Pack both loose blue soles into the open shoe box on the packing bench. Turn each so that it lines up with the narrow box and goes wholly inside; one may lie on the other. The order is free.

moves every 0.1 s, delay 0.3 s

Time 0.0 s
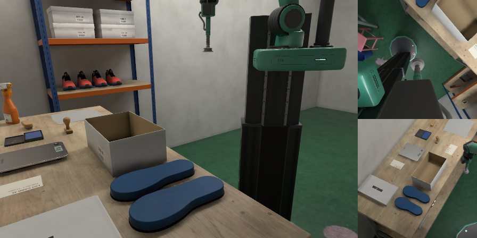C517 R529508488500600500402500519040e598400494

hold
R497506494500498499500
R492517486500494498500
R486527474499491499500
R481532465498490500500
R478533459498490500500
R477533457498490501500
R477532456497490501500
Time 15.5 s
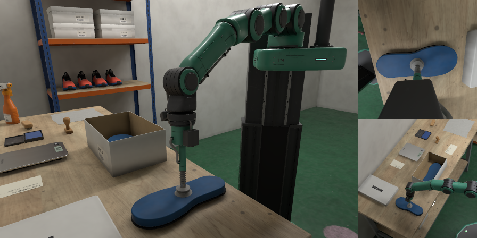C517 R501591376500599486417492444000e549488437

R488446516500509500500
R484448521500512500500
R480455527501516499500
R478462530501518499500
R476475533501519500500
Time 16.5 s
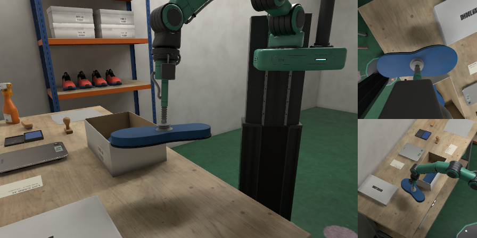C517 R488554396494599486402491481000e547450449

R475500534501520501500
R476501534501520500500
R476501534501521500500
R475501534500521501500
R475500534500520501500
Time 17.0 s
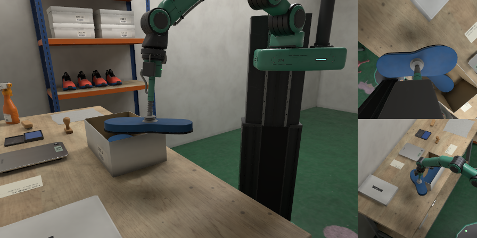C517 R477554414489599490402491518000e542447457

R476501535501520500500
R475500534501520500500
R475501534501520500500
R475500534500520501500
R476500533500520501500
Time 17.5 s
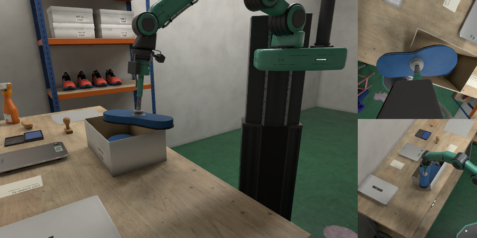C517 R465555433486599495415491552000e537449465

R479500529501517500500
R483501522501513500500
R489501512501508501500
R494500505
hold
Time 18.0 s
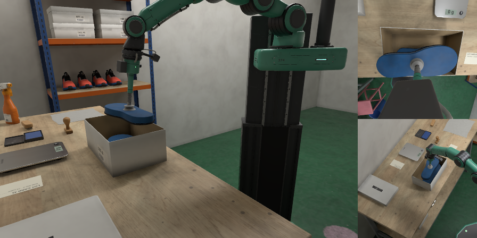C517 R454554451486599501438491578000e532454472

R498500499500500500500
hold
hold
R498510499
R498525499500500499500
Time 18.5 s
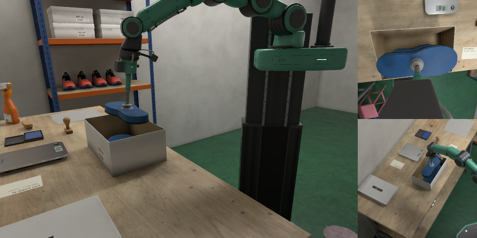C517 R452555455485599502444490583000e531456474

R498542499501501498500
R497552499501501498500
R498550498501500499500
R498540499
R497526498
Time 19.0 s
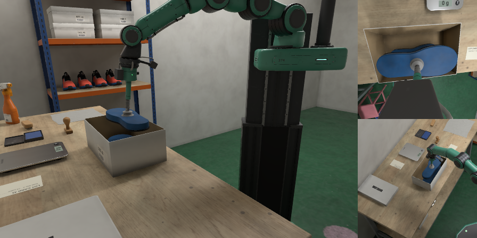C517 R452566455488599503445491583000e528469473

R498519499
R497512499
R497506499
hold
hold
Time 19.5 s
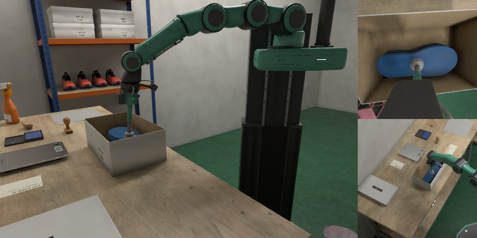C517 R452582455489599503445491583000e528480473

hold
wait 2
R496502498
R495503497
R495503497
hold
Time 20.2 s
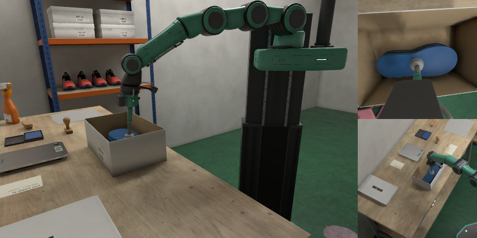C517 R452583455489599503445491583000e528481473

hold
hold
R497502498500500500530
hold
hold
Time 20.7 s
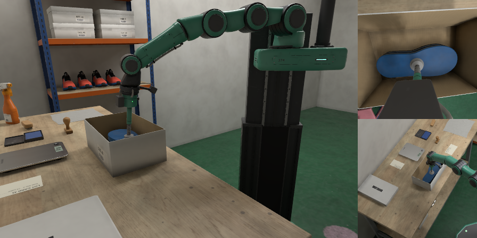C517 R452584455489599503445491583000e528483473

hold
R499499500
R501485501
R503472501
R501455500500500501500
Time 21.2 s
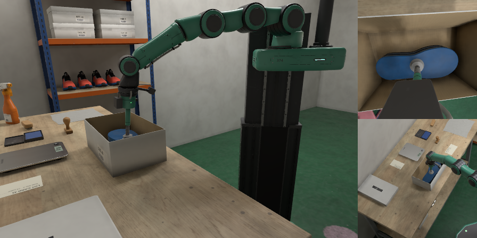C517 R450585454489599503444491583040e528483473

R502448500500500501500
R501443501500500502500
R502444501499500502500
R502454501499500502500
R502466501
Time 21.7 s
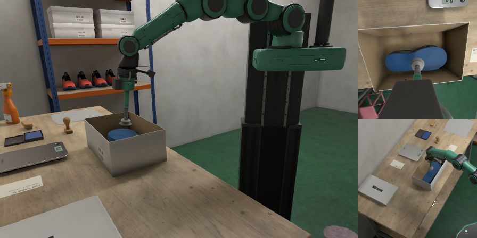C517 R450566454487599503445490583040e529468473

R502482501500500501500
R501493500
hold
hold
hold
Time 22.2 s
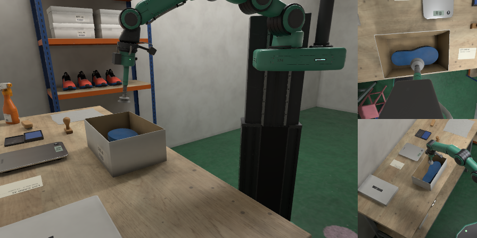C517 R451548454484599502445489583040e533451474

hold
R502499500
R504498501
R505497501
hold
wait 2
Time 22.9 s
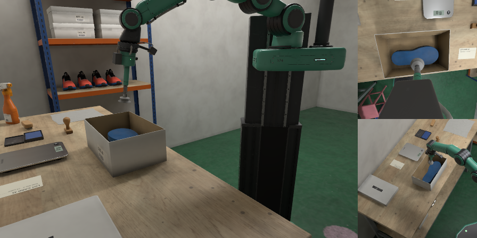C517 R451548454484599502445489583040e533450474

hold
hold
hold
hold
hold
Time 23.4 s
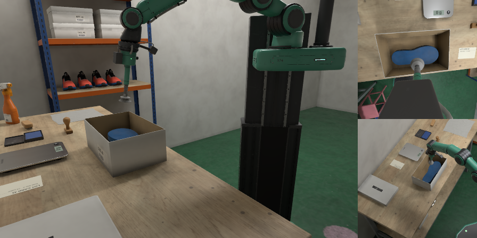C517 R452548454484599502445489583040e534450474

hold
hold
hold
hold
hold
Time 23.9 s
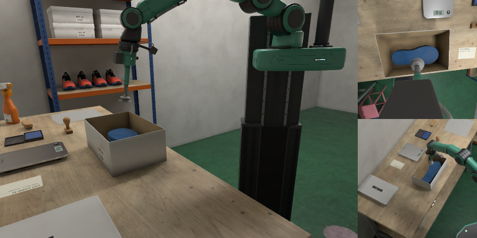C517 R452548454484599502445489583040e534450474

done
